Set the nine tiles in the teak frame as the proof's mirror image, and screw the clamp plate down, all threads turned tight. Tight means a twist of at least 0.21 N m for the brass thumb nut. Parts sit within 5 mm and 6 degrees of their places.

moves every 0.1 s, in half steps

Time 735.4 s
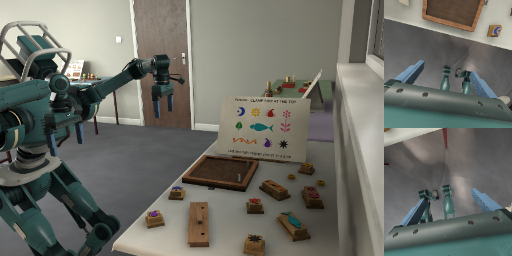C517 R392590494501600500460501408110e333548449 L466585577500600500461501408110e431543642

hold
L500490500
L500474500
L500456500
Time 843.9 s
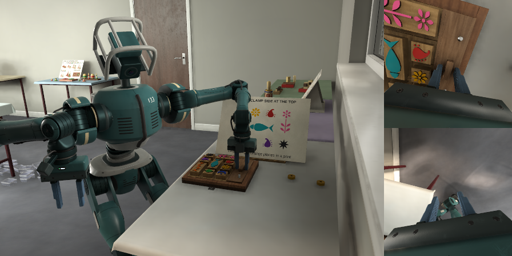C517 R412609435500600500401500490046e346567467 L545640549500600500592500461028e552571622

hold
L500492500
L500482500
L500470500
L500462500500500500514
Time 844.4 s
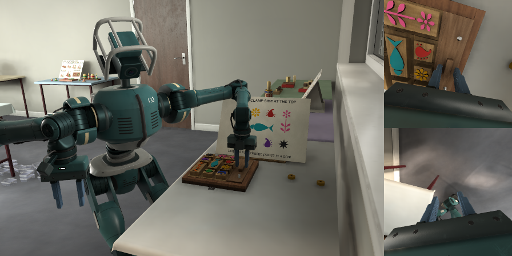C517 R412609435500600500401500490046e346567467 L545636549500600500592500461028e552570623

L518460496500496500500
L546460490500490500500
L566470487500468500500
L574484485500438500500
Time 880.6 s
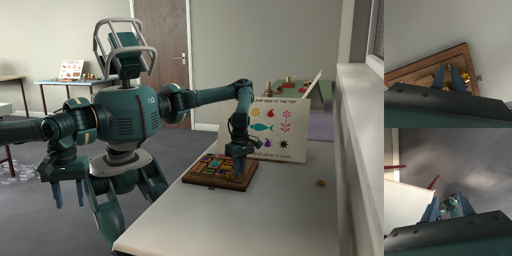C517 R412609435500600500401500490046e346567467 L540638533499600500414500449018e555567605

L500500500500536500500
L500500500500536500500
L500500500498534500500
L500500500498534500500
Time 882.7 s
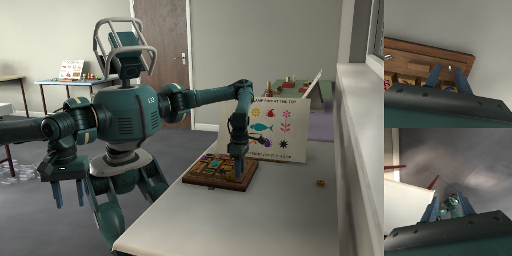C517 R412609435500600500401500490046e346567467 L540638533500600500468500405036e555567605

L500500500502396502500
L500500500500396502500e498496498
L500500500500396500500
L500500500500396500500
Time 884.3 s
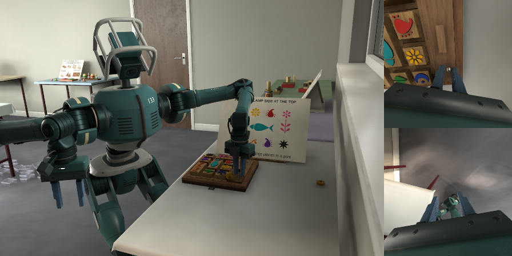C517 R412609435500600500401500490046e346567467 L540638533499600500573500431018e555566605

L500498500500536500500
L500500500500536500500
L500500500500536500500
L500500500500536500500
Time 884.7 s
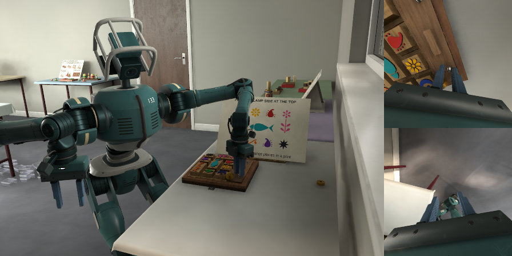C517 R412609435500600500401500490046e346567467 L540638533499600500551500414018e555566605

L500500500500536500500
L500500500500536500500
L500500500500536500500
L500500500500536500500
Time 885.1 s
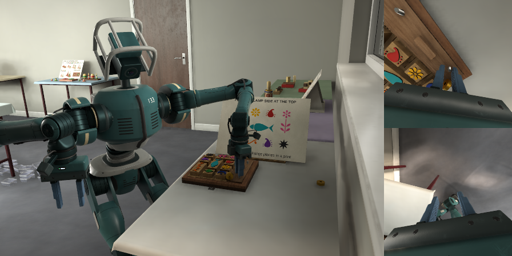C517 R412609435500600500401500490046e346567467 L540638533499600500525500403018e555567604

L500500500498536500500
L500500500498536500500
L500500500500536500500e500494500
L500500500500536500500
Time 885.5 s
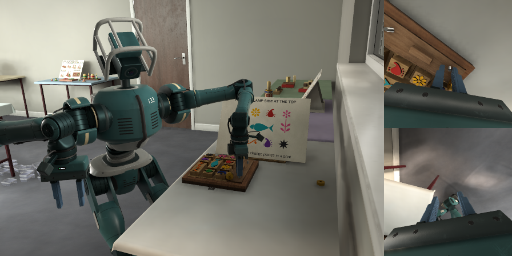C517 R412609435500600500401500490046e346567467 L540638533499600500497500400018e555567605

L500500500500536500500
L500502500500534500500
L500500500500534498500
L500500500500536498500
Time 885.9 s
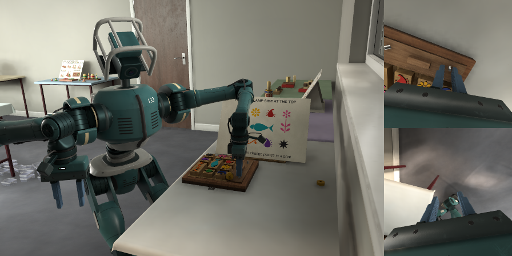C517 R412609435500600500401500490046e346567467 L540638533500600500471500404018e555567605

L500500500500536500500
L500500500500536502500
L500500500500536500500
L500500500500536500500e500494502
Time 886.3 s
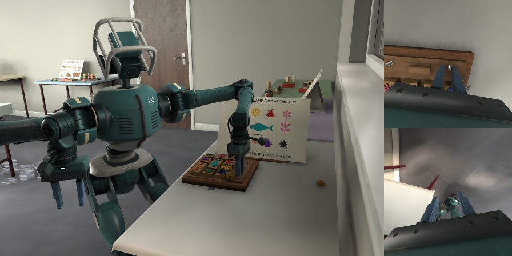C517 R412609435500600500401500490046e346567467 L540638533500600500445500416018e555568605

L500500500500536500500
L500500500500536500500
L500500500500536500500
L500500500498534500500
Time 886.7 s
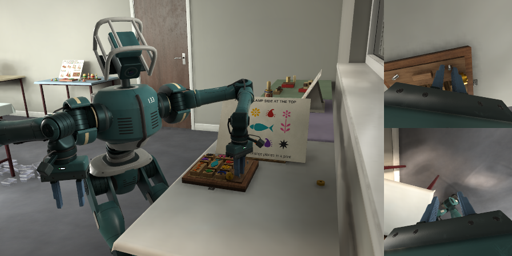C517 R412609435500600500401500490046e346567467 L540638533500600500424500435018e555567604

L500500500498534500500
L500500500500536500500
L500500500500536500500
L500500500500536500500
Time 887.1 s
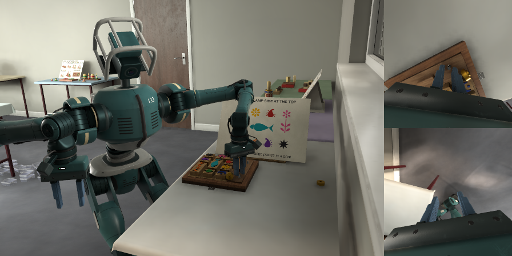C517 R412609435500600500401500490046e346567467 L540638533500600500409499457018e555568605

L500500500500536500500
L500500500500536500500e500496500
L500500500500532500500
L500500500500520500500
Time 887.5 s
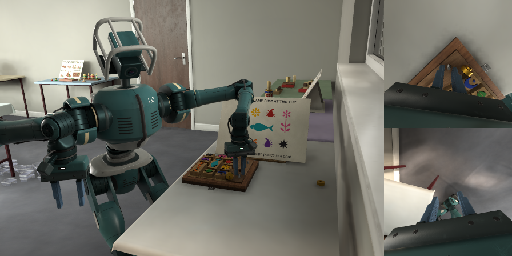C517 R412609435500600500401500490046e346567467 L540638533499600500401499483018e555568605

L500500500
hold
hold
L500500500500500500518
hold
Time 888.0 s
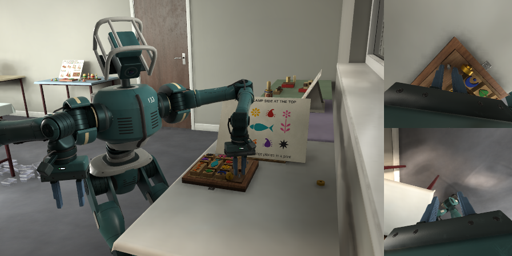C517 R412609435500600500401500490046e346567467 L540638533499600500401499486024e555568605

hold
hold
hold
hold
L500500500500476500500
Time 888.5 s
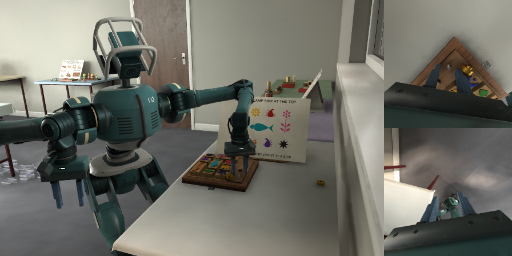C517 R412609435500600500401500490046e346567467 L540638533499600500401499486036e555568605

L500500500500434500500
L500500500500406500500e498494498
L500500500502398500500
L500500500502398500500
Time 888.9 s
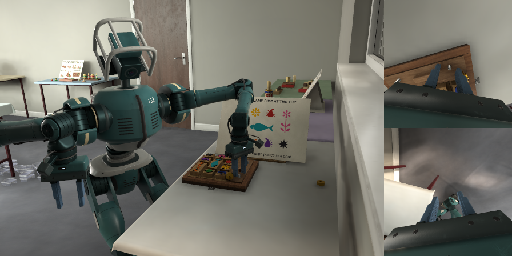C517 R412609435500600500401500490046e346567467 L540638533500600500427500431036e555567605

L500500500500398500500
L500500500500396500500e500496500
L500500500500396500500
L500500500502396500500
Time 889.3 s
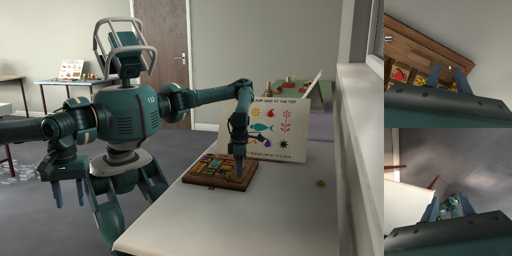C517 R412609435500600500401500490046e346567467 L540638533500600500497500400036e555567605

L500500500502398502500
L500500500500398500500e498492498
L500500500500396500500
L500498500500420500500
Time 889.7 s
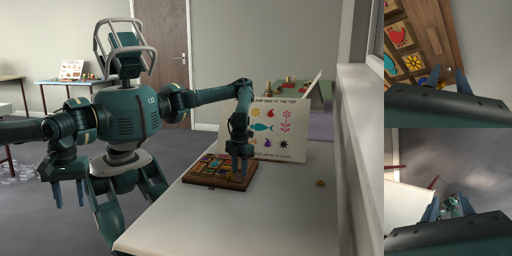C517 R412609435500600500401500490046e346567467 L540638533500600500569500427036e555566604

L500500500500462500500
hold
hold
L500500500500500500482
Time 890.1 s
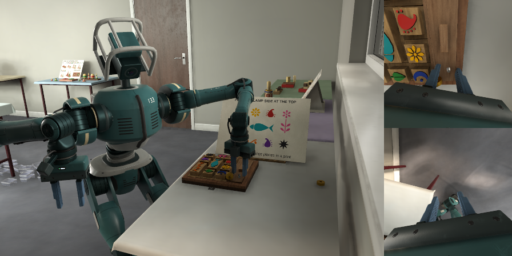C517 R412609435500600500401500490046e346567467 L540638533500600500580500440036e555566605

hold
hold
hold
hold
hold
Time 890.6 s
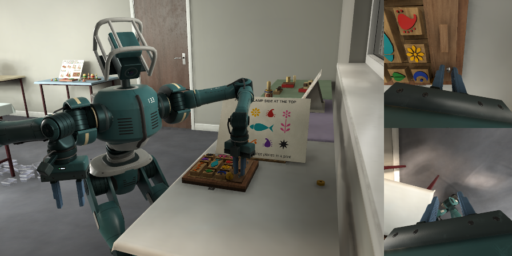C517 R412609435500600500401500490046e346567467 L540638533500600500580500440018e555566605

L500500500500508500500
L500500500500524500500
L500500500500534500500
L500500500500536500500
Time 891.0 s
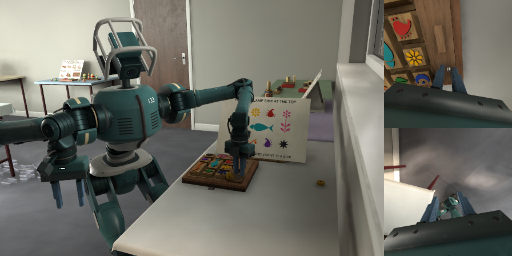C517 R412609435500600500401500490046e346567467 L540638533500600500570500429018e555567605

L500500500500536500500
L500500500500536500500
L500500500500536500500
L500500500500536500500e500494500
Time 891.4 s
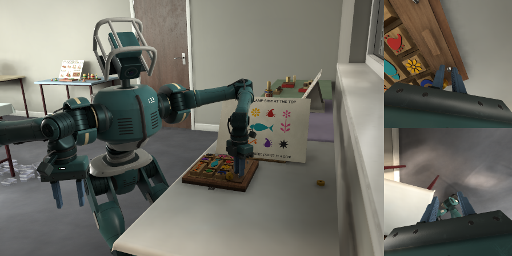C517 R412609435500600500401500490046e346567467 L540638533500600500548500412018e555567604

L500500500500536500500
L500500500500536500500
L500500500500536500500
L500500500498536500500
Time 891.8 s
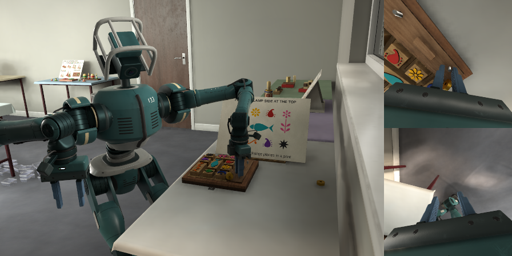C517 R412609435500600500401500490046e346567467 L540638533500600500522500402018e555567604

L500500500498536500500
L500500500500536500500
L500500500500534500500
L500500500500534500500
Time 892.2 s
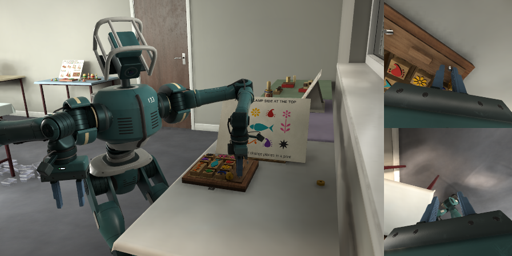C517 R412609435500600500401500490046e346567467 L540638533500600500494500400018e555567605

L500500500500536500500
L500500500500536500500e500496500
L500500500500536500500
L500500500500536500500
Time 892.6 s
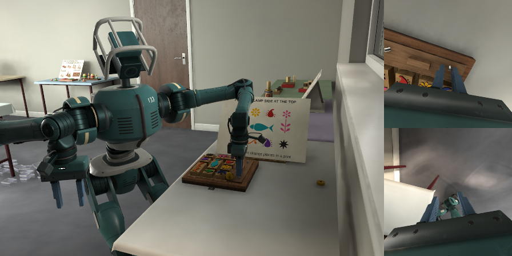C517 R412609435500600500401500490046e346567467 L540638533500600500467500406018e555567605

L500500500500536500500
L500500500500536500500
L500500500500536500500
L500500500500536500500
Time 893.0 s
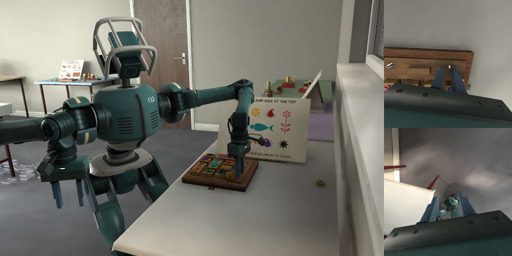C517 R412609435500600500401500490046e346567467 L540638533499600500442500418018e555568605

L500500500500534500500
L500500500498534500500e498492498
L500500500498536500500
L500500500500536500500
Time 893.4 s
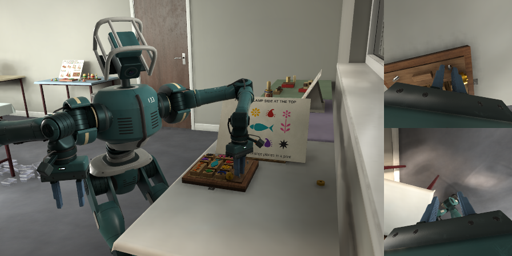C517 R412609435500600500401500490046e346567467 L540638533499600500422499437018e555567605

L500500500500536500500
L500500500500536500500
L500500502500536500500
L500500500500536500500
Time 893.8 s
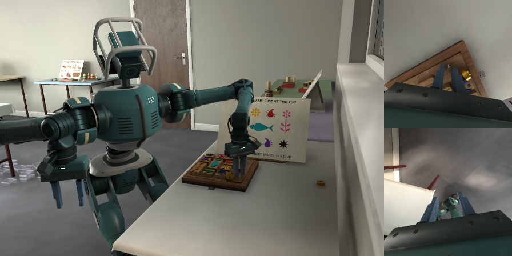C517 R412609435500600500401500490046e346567467 L540638533499600500408499461018e555567605

L500500500500536498500
L500500500500536498500
L500500500500528500500
hold
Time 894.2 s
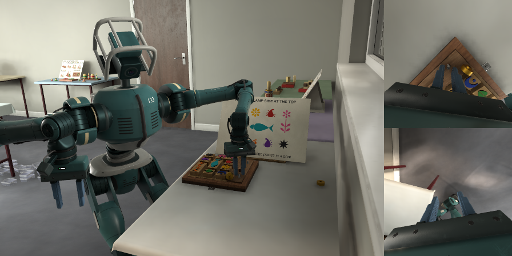C517 R412609435500600500401500490046e346567467 L540638533500600500401500485018e555568605

hold
hold
L500500500500514500500
L500500500500530500500
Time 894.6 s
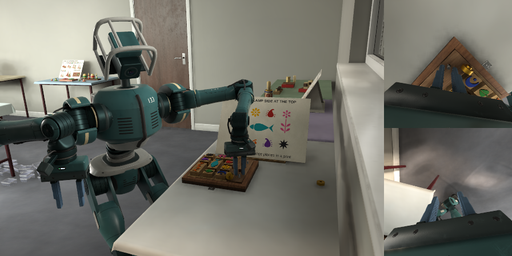C517 R412609435500600500401500490046e346567467 L540638533500600500400500490018e555568605

L500500500498536500500
L500500500498534500500
L498500500500522500500e502532502
Le504544506
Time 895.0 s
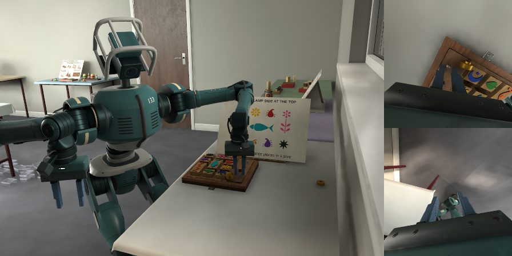C517 R412609435500600500401500490046e346567467 L540638533500600500401500514018e555571605

L502502500500502500500
L502500500
hold
hold
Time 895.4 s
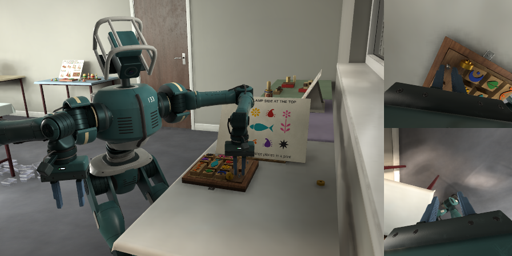C517 R412609435500600500401500490046e346567467 L540638533500600500401500515018e556574606

L500498500
L500490500
L500480500
L500472500e500502504
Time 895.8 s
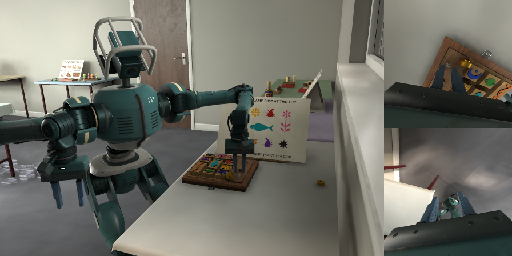C517 R412609435500600500401500490046e346567467 L540635533500600500401500515018e555573606

L498470500500496500508e500506502
L492480496500480500500e500506492
L486492492502462500500
L484500492502444500500
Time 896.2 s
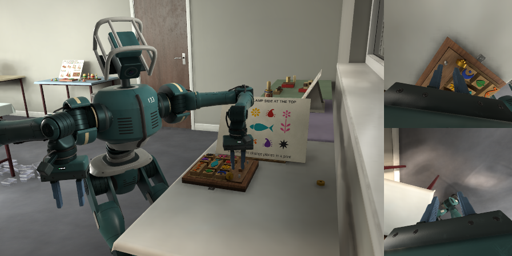C517 R412609435500600500401500490046e346567467 L538631532500600500400500494026e556574605

L486500494500428500500
L486498494500422500500
L484498492500422500500
L484500492500422500500
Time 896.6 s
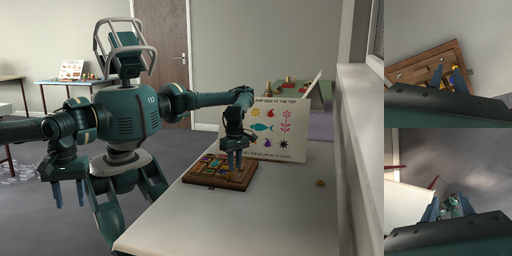C517 R412609435500600500401500490046e346567467 L535631530500600500420500440026e556575602

L486500494500422502500e500496492
L486500494500422502500e500492492
L484500492500424500500e500494488
L484500492500440500500
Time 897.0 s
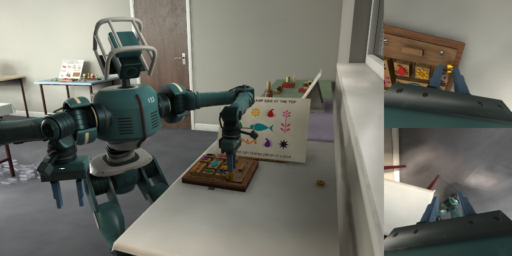C517 R412609435500600500401500490046e346567467 L531631529500600500465500406026e556574600

L486500494500458500500
L492500496500478500500
hold
hold
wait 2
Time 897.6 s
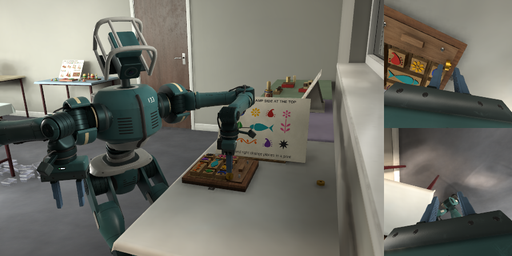C517 R412609435500600500401500490046e346567467 L530631528500600500479500402026e556574598

L502510500
L502520502
L502520502
L500514500
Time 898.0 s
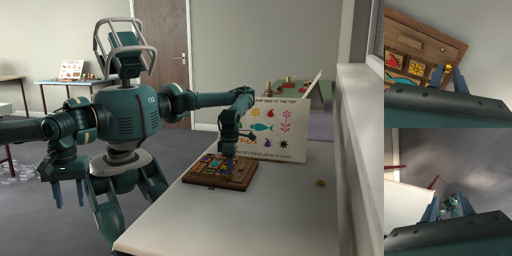C517 R412609435500600500401500490046e346567467 L530634528500600500478500402026e556575599

L500508500
L500504500
L500502500
hold
